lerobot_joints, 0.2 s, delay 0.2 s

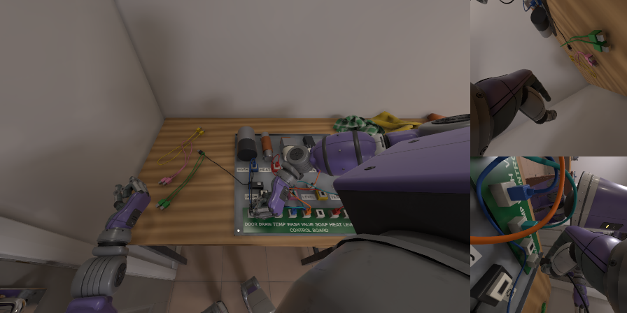R joints 45 76 -77 109 -44 54 3, 246 -184 897, 36 69 -63, -88 47 2, 5, tips 16 32 124, 16 60 126, 7 45 66, -10 42 59. L joints -2 24 -17 117 8 -1 -79, 457 137 1000, 98 21 4, -21 98 -5, 12, tips 15 -27 124, 15 -66 125, 6 -43 74, -10 -40 66. Torso joints 517. Base. Head -28 50. Camera 98 -36 1408, 57 -30 -76, -47 -88 0
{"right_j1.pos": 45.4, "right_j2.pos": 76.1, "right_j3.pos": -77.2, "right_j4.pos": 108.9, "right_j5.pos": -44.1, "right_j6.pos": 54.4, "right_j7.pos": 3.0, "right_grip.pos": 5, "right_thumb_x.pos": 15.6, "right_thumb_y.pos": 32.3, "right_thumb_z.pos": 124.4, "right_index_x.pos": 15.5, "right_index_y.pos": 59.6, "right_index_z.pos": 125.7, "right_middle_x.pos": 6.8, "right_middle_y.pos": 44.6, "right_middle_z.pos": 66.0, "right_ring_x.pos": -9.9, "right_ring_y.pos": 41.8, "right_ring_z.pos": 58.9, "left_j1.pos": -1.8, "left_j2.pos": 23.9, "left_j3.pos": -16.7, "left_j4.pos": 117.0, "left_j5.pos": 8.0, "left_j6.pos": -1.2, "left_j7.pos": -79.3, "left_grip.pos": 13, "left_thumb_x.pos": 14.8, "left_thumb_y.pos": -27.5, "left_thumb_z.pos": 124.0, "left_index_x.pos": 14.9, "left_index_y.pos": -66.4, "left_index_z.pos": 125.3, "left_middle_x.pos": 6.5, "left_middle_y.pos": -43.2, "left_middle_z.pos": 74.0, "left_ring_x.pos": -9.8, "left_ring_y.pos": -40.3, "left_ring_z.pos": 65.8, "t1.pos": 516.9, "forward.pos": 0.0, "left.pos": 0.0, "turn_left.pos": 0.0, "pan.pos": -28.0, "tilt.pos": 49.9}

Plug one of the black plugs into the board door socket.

{"right_j1.pos": 44.8, "right_j2.pos": 76.1, "right_j3.pos": -77.2, "right_j4.pos": 108.9, "right_j5.pos": -43.7, "right_j6.pos": 53.3, "right_j7.pos": 2.6, "right_grip.pos": 0, "right_thumb_x.pos": 17.5, "right_thumb_y.pos": 44.6, "right_thumb_z.pos": 120.1, "right_index_x.pos": 17.6, "right_index_y.pos": 46.6, "right_index_z.pos": 120.7, "right_middle_x.pos": 6.8, "right_middle_y.pos": 44.6, "right_middle_z.pos": 64.0, "right_ring_x.pos": -9.9, "right_ring_y.pos": 42.8, "right_ring_z.pos": 56.9, "left_j1.pos": -1.8, "left_j2.pos": 23.9, "left_j3.pos": -16.7, "left_j4.pos": 117.0, "left_j5.pos": 8.0, "left_j6.pos": -1.3, "left_j7.pos": -79.3, "left_grip.pos": 13, "left_thumb_x.pos": 14.8, "left_thumb_y.pos": -27.4, "left_thumb_z.pos": 124.0, "left_index_x.pos": 14.8, "left_index_y.pos": -66.0, "left_index_z.pos": 125.9, "left_middle_x.pos": 6.4, "left_middle_y.pos": -43.3, "left_middle_z.pos": 74.2, "left_ring_x.pos": -9.8, "left_ring_y.pos": -40.3, "left_ring_z.pos": 65.9, "t1.pos": 516.8, "forward.pos": 0.1, "left.pos": 0.1, "turn_left.pos": 0.0, "pan.pos": -27.9, "tilt.pos": 49.9}
